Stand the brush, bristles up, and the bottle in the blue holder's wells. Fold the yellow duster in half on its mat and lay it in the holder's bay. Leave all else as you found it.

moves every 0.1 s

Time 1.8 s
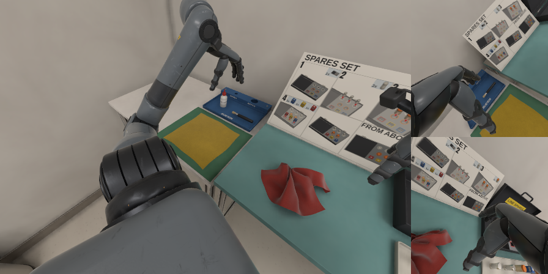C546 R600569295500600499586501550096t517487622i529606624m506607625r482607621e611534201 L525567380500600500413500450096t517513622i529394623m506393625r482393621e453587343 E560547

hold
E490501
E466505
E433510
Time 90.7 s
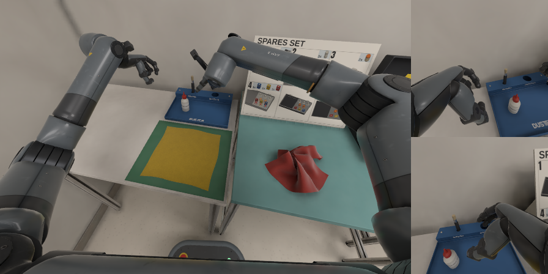C549 R503592398450578538561500580066t517506624i527588625m506588625r487541567e586547309 L451586403543590501491505401020t517479608i526429609m506456575r487460567e410581299 E502550

R480520494504498505500 L479485460504517521500
R480520495504497505500 L483489457503516519500
R480520496504497505500 L486492455502515517500
R482519499503498505500 L488495456501514516500
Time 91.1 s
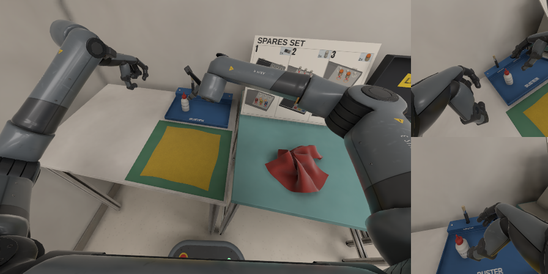C549 R494600396443571540557500582066t517506624i527588625m506588625r487541567e583553311 L442582384516599500468505406020t517479608i526429609m506456575r487460567e398577289 E502550

R485519503503499504500 L490496458501513515500
R490515505502499502500 L493497466501511512500
R495510506501499501500 L495498477500508508500
R499505504501500501500 L497499488499504504500
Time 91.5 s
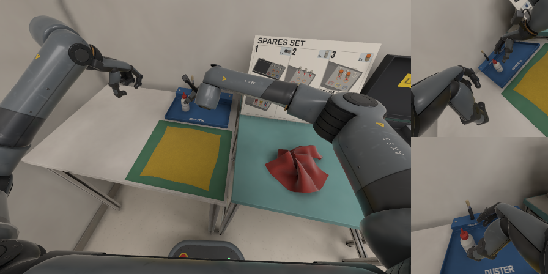C549 R490606398440569541556500583066t517506624i527588625m506588625r487541567e579557312 L439581371500600501454501411020t517479608i526429609m506456575r487460567e391575280 E502550

hold
hold
R500499500
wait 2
R500499500
hold
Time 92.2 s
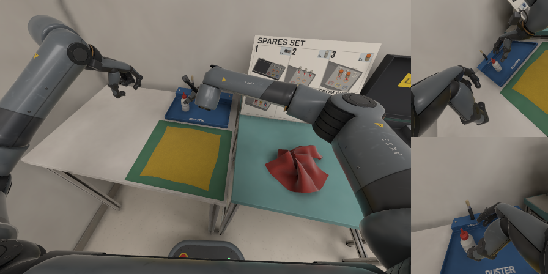C549 R490606398440568541556500583066t517506624i527588625m506588625r487541567e579557311 L438581371500600500454500411020t517479608i526429609m506456575r487460567e390575280 E502550

hold
R497503502m500499500
R494506504t500504500i500496500m500495500
R491511507
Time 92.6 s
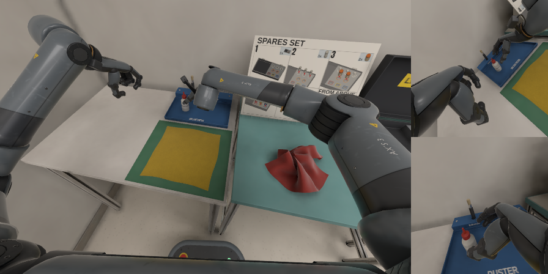C549 R488608400440568541556500583062t517507624i527586625m506586625r487541567e577558312 L438581371500600500454500411020t517479608i526429609m506456575r487460567e390575280 E502550

R487514508t500504500i500496500m500495500
R487514508t499500500i500500499m500499500
R490512507t500508500i500496500m500496500r500500499
R493508505t500501500i500498500m500499500r500499500
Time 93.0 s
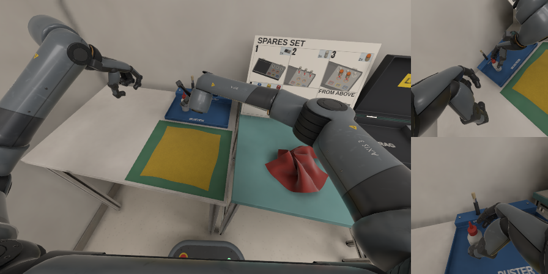C549 R483614403440568541556500583053t517512624i527582625m506581625r487541566e569561313 L439581371500600500454500411020t517479608i526429609m506456575r487460567e391575280 E502550

R496505503t500505499i500496500m500497499
Rt500499500i500501500m500501500
Rt500499500i500501500
Rr500501500
hold
R500500500
hold
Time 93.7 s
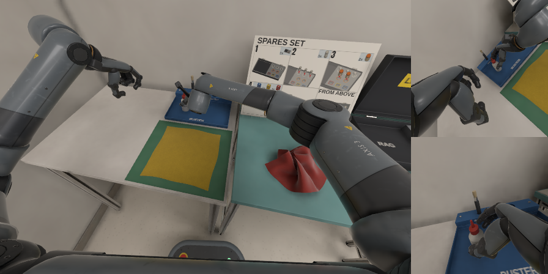C549 R482615404440568541556500583054t517512624i527582625m506582625r487541567e567562313 L438581371500600500454500411020t517479608i526429609m506456575r487460567e391575280 E502550

hold
R500500500
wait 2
R500501499t500506500i499494500m500494500
R499501498t500511500i499489500m500489500
Rt500512500i499488500m500488500
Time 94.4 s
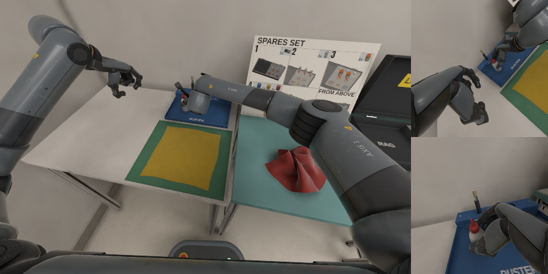C549 R482615403440568541556500583038t517519624i526574625m506574625r487541567e567562313 L438581371500600500454500411020t517479608i526429609m506456575r487460567e390575280 E502550

Rt500511500i499488500m500488500
Rt500509500i500495500m500495500
Rt500502499i500499499m500499499
Rt501509498i500497499m500497498r500500498
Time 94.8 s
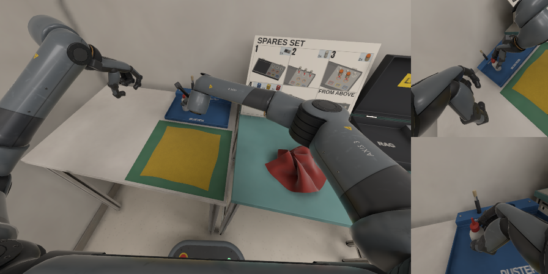C549 R482615403440568541556500583032t517522624i526570625m506570625r487541567e567562313 L438581371500600500454500411020t517479608i526429609m506456575r487460567e390575280 E502550

Rt501514496i500494498m500494497r500500497
R500497499t501515496i499493498m500493497r500500497
R500494498500501500500t501516496i499491498m500491497r500500497
R501488498499502500500r500500497
